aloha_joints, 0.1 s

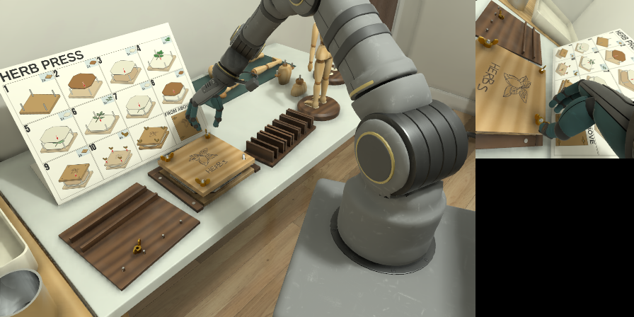R joints 44 47 -1 84 49 53 -112, 473 -265 85, 1 -1 -100, 82 57 0, 30, tips 12 19 105, 17 61 105, 3 61 105. Torso joints 578. Base. Camera 112 434 586, 30 -73 -61, -93 -36 -2
[0.774, 0.829, -0.020, 1.458, 0.859, 0.924, -1.955, 0.37, 0.012, 0.019, 0.105, 0.017, 0.061, 0.105, 0.003, 0.061, 0.105, 0.578, 0.000, 0.000, 0.000]

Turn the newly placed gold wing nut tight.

[0.755, 0.895, -0.013, 1.403, 0.845, 0.924, -1.957, 0.37, 0.012, 0.018, 0.105, 0.017, 0.061, 0.105, 0.003, 0.061, 0.105, 0.578, 0.000, 0.000, 0.000]
